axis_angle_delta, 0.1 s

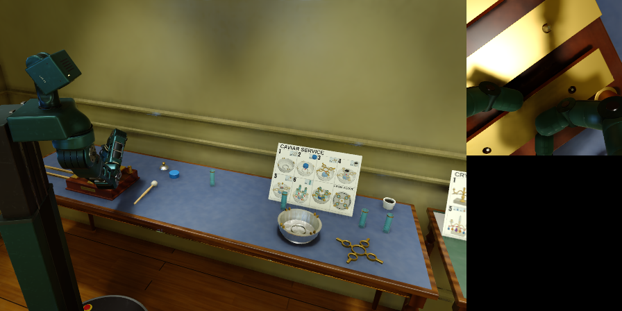R 95 531 81, 8 20 -98, 99 -7 7, 23, tips 0 -30 138, 1 1 125, -24 14 139. Base. Camera 408 -1104 956, 18 88 -44, 98 -19 3

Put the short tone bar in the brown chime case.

position: 0.0 0.0 -0.4; rotation: 0.21 0.69 -0.69 0.2; gripper: 0.9; thumb: 0.0 1.8 -1.1; index: 0.0 0.0 0.0; middle: 2.1 -2.0 -2.0
base: 0.0 0.0 0.0
